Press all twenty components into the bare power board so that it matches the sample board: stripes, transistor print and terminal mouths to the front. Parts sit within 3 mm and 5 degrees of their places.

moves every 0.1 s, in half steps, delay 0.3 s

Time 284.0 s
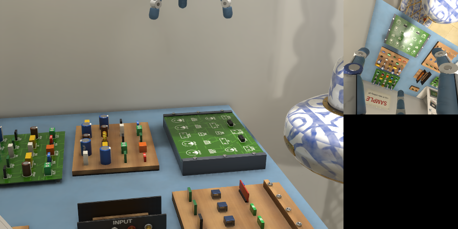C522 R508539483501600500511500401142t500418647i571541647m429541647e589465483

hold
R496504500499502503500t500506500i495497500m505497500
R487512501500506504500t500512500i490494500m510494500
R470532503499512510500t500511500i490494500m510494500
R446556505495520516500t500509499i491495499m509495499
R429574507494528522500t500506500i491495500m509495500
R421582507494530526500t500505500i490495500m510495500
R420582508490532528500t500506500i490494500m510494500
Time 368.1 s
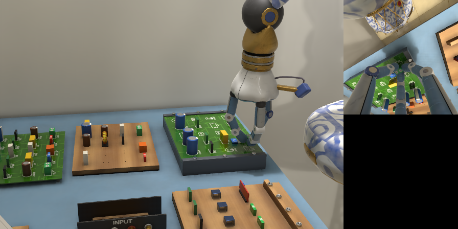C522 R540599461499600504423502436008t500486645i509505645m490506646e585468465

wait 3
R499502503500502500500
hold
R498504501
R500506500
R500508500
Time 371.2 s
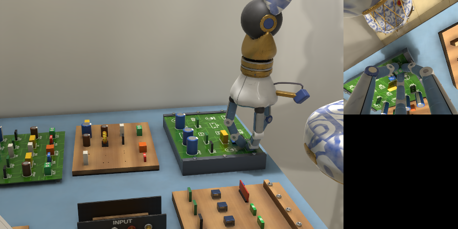C522 R540602461499600504423502437009t500486645i509506645m489506646e582469464

R475448505498530501500t500498499i502501499m498501499
R449454507498554501500t500497500i505503500m495503500
R425472509498580501500t500496501i506503502e472510481
R412490510498598501500i505503502m496502501
R405500509496604502500t500498501m498501501
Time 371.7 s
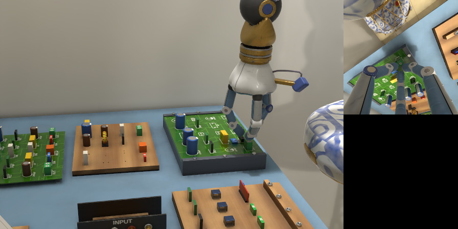C522 R538595462499600503417501444012t500484645i510506644m488507645e588467466

R404502512497606504500i502501501
R405500514497606504500
R404500512497606504500
R404504512496608502500
R407512510496604502500
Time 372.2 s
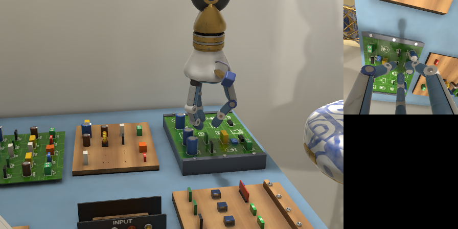C522 R515591465500600502404500527024t500480646i517510646m483510647e575473460

R419526510499590503500
R434536509499572503500
R460530506499544503500
R484520504499520503500
hold
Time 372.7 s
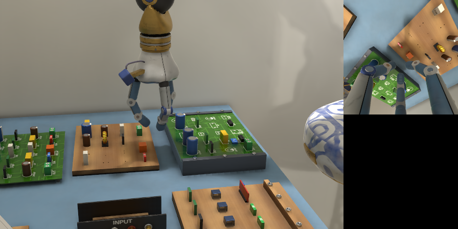C522 R491593467501600500464500593025t500480646i517510647m482510647e557486452

R500504500
R499500498500500500500
hold
R500500500
hold
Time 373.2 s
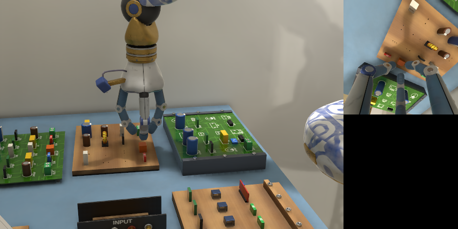C522 R486598468500600500485500599025t500479646i517510647m482510647e552492451

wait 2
R500506500
R500514500
R500522500
R501528502
R501528502
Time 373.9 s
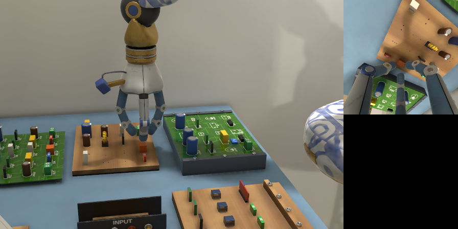C522 R485599468500600500485500599025t500479646i517510647m482510647e552492451

R500522500t500502500i498499500m503499500
R500514500t500504500i496497500m505498500
R500508500t500504500i496497500m505497500
Rt500504501i496498500
Rt500501499i496498498m504498498
